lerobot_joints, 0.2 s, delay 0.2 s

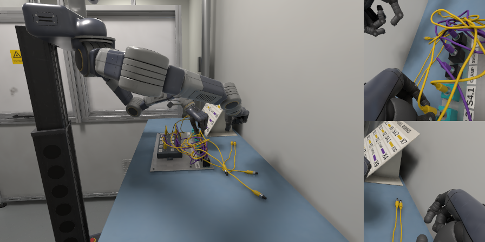R joints 67 82 -105 81 -46 31 131, 569 -262 160, 15 33 -93, 80 51 31, 10, tips 18 29 107, 18 65 108, 6 43 74, -10 40 66, -22 39 59. L joints 2 38 -46 80 35 -66 -24, 513 -85 83, 15 1 -99, -40 91 -5, 1, tips 16 -36 124, 16 -58 125, 7 -45 63, -10 -43 56, -22 -42 51. Torso joints 670. Base. Camera 100 -929 405, 34 90 -26, 93 -36 -1
{"right_j1.pos": 67.3, "right_j2.pos": 82.4, "right_j3.pos": -104.8, "right_j4.pos": 80.5, "right_j5.pos": -45.7, "right_j6.pos": 31.0, "right_j7.pos": 131.2, "right_grip.pos": 10, "right_thumb_x.pos": 17.6, "right_thumb_y.pos": 29.5, "right_thumb_z.pos": 106.6, "right_index_x.pos": 17.6, "right_index_y.pos": 64.8, "right_index_z.pos": 108.1, "right_middle_x.pos": 6.2, "right_middle_y.pos": 43.5, "right_middle_z.pos": 74.4, "right_ring_x.pos": -10.0, "right_ring_y.pos": 40.0, "right_ring_z.pos": 65.7, "right_little_x.pos": -21.5, "right_little_y.pos": 39.2, "right_little_z.pos": 59.3, "left_j1.pos": 2.1, "left_j2.pos": 37.7, "left_j3.pos": -45.5, "left_j4.pos": 79.6, "left_j5.pos": 34.9, "left_j6.pos": -65.9, "left_j7.pos": -24.5, "left_grip.pos": 1, "left_thumb_x.pos": 16.3, "left_thumb_y.pos": -35.9, "left_thumb_z.pos": 123.6, "left_index_x.pos": 15.7, "left_index_y.pos": -58.4, "left_index_z.pos": 125.2, "left_middle_x.pos": 6.6, "left_middle_y.pos": -44.6, "left_middle_z.pos": 63.0, "left_ring_x.pos": -9.8, "left_ring_y.pos": -42.8, "left_ring_z.pos": 55.7, "left_little_x.pos": -22.2, "left_little_y.pos": -42.0, "left_little_z.pos": 51.0, "t1.pos": 670.2, "forward.pos": 0.0, "left.pos": 0.0, "turn_left.pos": 0.0}

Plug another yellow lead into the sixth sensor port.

{"right_j1.pos": 67.3, "right_j2.pos": 82.4, "right_j3.pos": -104.7, "right_j4.pos": 80.6, "right_j5.pos": -45.6, "right_j6.pos": 31.0, "right_j7.pos": 131.3, "right_grip.pos": 10, "right_thumb_x.pos": 17.6, "right_thumb_y.pos": 29.6, "right_thumb_z.pos": 106.6, "right_index_x.pos": 17.6, "right_index_y.pos": 64.7, "right_index_z.pos": 108.1, "right_middle_x.pos": 6.2, "right_middle_y.pos": 43.9, "right_middle_z.pos": 74.1, "right_ring_x.pos": -10.1, "right_ring_y.pos": 40.1, "right_ring_z.pos": 65.5, "right_little_x.pos": -20.7, "right_little_y.pos": 39.5, "right_little_z.pos": 59.8, "left_j1.pos": 1.5, "left_j2.pos": 42.1, "left_j3.pos": -44.7, "left_j4.pos": 83.6, "left_j5.pos": 36.3, "left_j6.pos": -72.3, "left_j7.pos": -20.6, "left_grip.pos": 0, "left_thumb_x.pos": 17.9, "left_thumb_y.pos": -57.9, "left_thumb_z.pos": 114.7, "left_index_x.pos": 20.1, "left_index_y.pos": -34.8, "left_index_z.pos": 114.8, "left_middle_x.pos": 6.6, "left_middle_y.pos": -44.6, "left_middle_z.pos": 63.1, "left_ring_x.pos": -9.8, "left_ring_y.pos": -43.0, "left_ring_z.pos": 55.3, "left_little_x.pos": -21.7, "left_little_y.pos": -41.5, "left_little_z.pos": 51.1, "t1.pos": 669.7, "forward.pos": 0.1, "left.pos": 0.0, "turn_left.pos": 0.0}
